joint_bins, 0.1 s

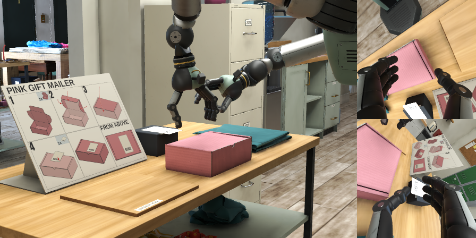R joints 66 60 -88 99 -15 20 100, 614 -126 166, 37 84 -39, 67 5 74, 25, tips 0 -22 145, 23 21 147, 0 21 147, -23 21 146. L joints 113 22 -123 99 -60 26 41, 509 101 158, -14 -9 -99, 56 81 -16, 79, tips 0 49 145, 23 -48 147, 0 -48 147, -23 -48 147. Torso joints 749. Camera -315 1409 433, 55 -82 -18, -83 -56 0

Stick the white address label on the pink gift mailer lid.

127 124 128 124 129 125 128 52 128 128 128 128 128 128 128 128 128 128 128 128 133 125 123 133 132 121 104 161 128 128 128 128 128 128 128 128 128 128 128 128 128
